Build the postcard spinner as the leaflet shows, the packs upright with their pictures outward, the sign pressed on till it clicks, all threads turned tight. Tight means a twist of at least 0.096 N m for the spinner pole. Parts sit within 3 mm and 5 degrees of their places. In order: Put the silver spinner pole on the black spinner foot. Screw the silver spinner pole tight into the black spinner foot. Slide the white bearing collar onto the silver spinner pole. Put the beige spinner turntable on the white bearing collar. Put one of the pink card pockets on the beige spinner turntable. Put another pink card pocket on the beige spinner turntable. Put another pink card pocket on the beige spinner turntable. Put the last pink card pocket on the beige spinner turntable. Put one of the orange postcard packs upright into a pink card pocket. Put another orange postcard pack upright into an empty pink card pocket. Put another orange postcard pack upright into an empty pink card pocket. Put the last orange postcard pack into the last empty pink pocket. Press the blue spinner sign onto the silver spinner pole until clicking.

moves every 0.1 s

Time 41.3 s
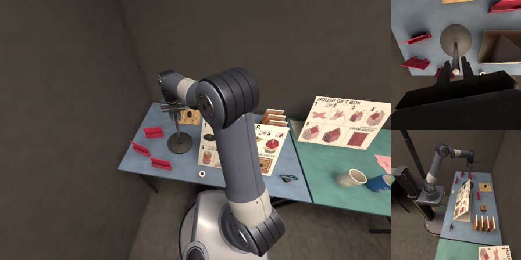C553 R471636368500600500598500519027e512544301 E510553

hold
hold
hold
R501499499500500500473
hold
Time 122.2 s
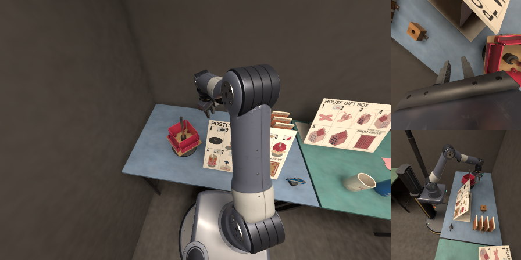C553 R522643382524597502435518426028e526546309 E510553

R556493501508489498500
R556495500507489498500
R556496499505490498500
R556497499504490497500
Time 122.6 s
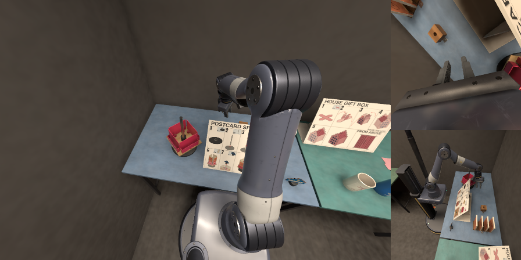C553 R546641383525596515448526419028e536540302 E510553

R555499498503490497500
R555500498502491497500
R556502498500491497500
R556504497499491496500
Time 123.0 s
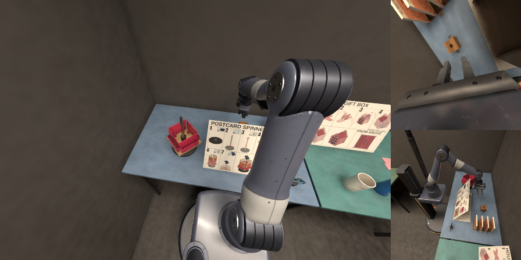C553 R570641382526594520461529413028e545539300 E510553

R556505497497492496500
R555505496495492496500
R556505496494492496500
R556506496492493496500
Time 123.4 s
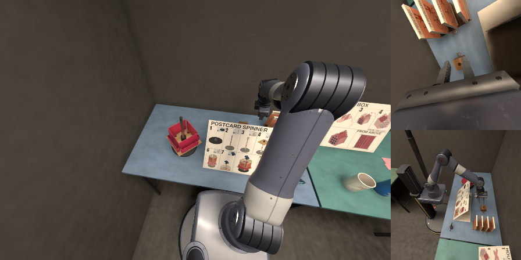C553 R594644381528594516474524407028e555542302 E510553

R556506496490494496500
R556507496488495495500
R551507495488496495500
R542509495488497496500
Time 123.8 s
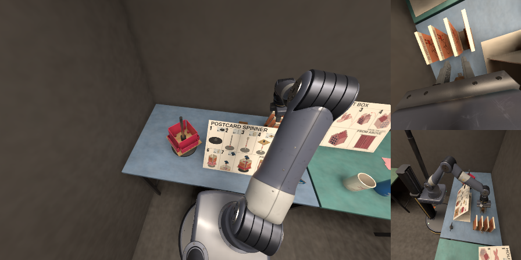C553 R617648379533594502482508402028e566550309 E510553

R529509496490498497500
R517509497493499497500
R507506498496500498500
R502502498
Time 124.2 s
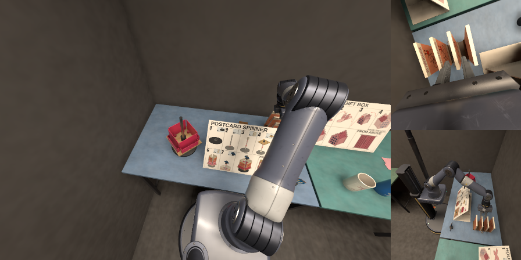C553 R624651379536593493483499401028e570556314 E510553

hold
hold
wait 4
R499499500
hold
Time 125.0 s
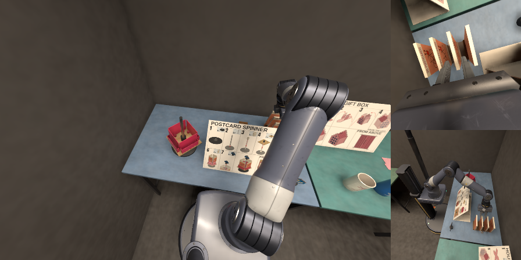C553 R624651379536593493483500401028e570556314 E510553

R499500499
hold
hold
R503509499
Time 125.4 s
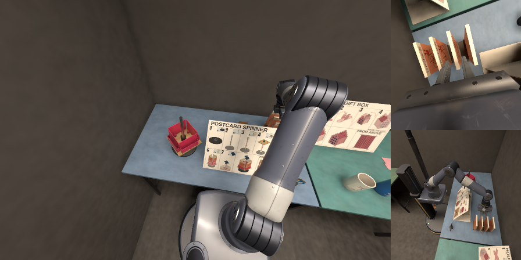C553 R623651379536593493483500401028e570556314 E510553

R507519499
R509525499
R510524498
R509521497
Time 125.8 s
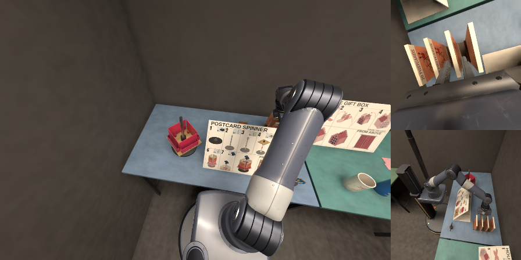C553 R626660379536593493483499401028e573561317 E510553

R507516497
R503508499
R501502499
hold
